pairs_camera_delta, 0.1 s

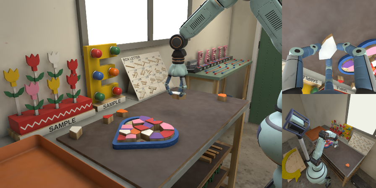R 183 -8 1114, 2 95 31, -56 27 -78, 44, tips 0 -31 147, 26 15 147, -26 14 147. Base. Camera 481, -2 -95 -31

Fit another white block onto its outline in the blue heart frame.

position x=-59 y=+14 z=-23 rotation rx=-0.6 ry=-14.0 rz=-3.9 grip=-15 thumb thumb_x=+0 thumb_y=+6 thumb_z=-2 index index_x=-7 index_y=-4 index_z=-2 middle middle_x=+6 middle_y=-5 middle_z=-3 | base forward=+0 left=+0 turn_left=+0.0
